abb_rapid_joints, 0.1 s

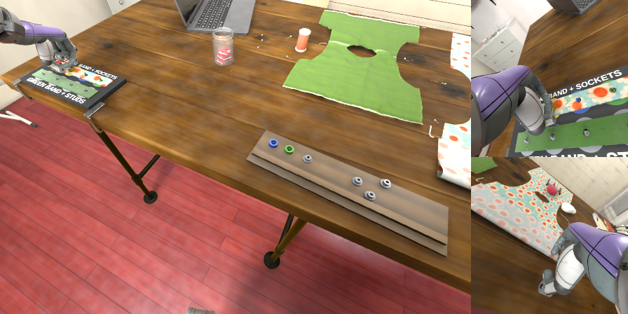R joints 144 128 -93 120 -103 72 -167, 297 -551 80, 0 -1 -100, 93 -36 0, 19, tips 17 23 106, 17 71 108, 6 43 74, -10 40 66. L joints 112 68 -81 55 96 -49 -15, 610 550 17, 3 0 -100, -100 -2 -3, 0, tips 17 -40 105, 19 -52 106, 7 -43 69, -10 -41 61. Torso joints 336. Base. Head 11 55. Camera 182 14 354, 56 11 -82, 20 -98 0
T_ROB_R: MoveAbsJ [144.4,127.5,-93.4,119.7,-103.2,72.4,-167.2], vmax, fine, tool0;
T_ROB_R: g_MoveTo 19.3;
T_ROB_R: Set_thumb [16.6,22.9,106.3];
T_ROB_R: Set_index [16.7,71.1,107.8];
T_ROB_R: Set_middle [6.0,43.3,74.4];
T_ROB_R: Set_ring [-10.0,40.1,66.0];
T_ROB_L: MoveAbsJ [111.5,67.8,-80.8,55.4,96.4,-48.7,-15.1], vmax, fine, tool0;
T_ROB_L: g_MoveTo 0.0;
T_ROB_L: Set_thumb [17.3,-39.7,105.0];
T_ROB_L: Set_index [19.3,-52.0,106.4];
T_ROB_L: Set_middle [6.8,-43.5,68.7];
T_ROB_L: Set_ring [-10.1,-41.3,60.8];
Set_torso [335.5];
Set_base [0.0,0.0,0.0];
Set_head [11.4,55.0];

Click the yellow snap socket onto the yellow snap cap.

T_ROB_R: MoveAbsJ [144.4,127.5,-93.4,119.6,-103.1,72.4,-167.3], vmax, fine, tool0;
T_ROB_R: g_MoveTo 19.2;
T_ROB_R: Set_thumb [16.5,23.1,107.0];
T_ROB_R: Set_index [16.1,71.0,107.7];
T_ROB_R: Set_middle [5.7,43.5,74.6];
T_ROB_R: Set_ring [-10.0,40.1,65.4];
T_ROB_L: MoveAbsJ [113.1,68.5,-80.4,57.3,94.7,-50.4,-13.3], vmax, fine, tool0;
T_ROB_L: g_MoveTo 10.0;
T_ROB_L: Set_thumb [17.3,-28.7,106.0];
T_ROB_L: Set_index [17.3,-66.0,107.4];
T_ROB_L: Set_middle [5.7,-45.0,71.8];
T_ROB_L: Set_ring [-10.4,-40.7,65.3];
Set_base [0.1,0.2,0.0];
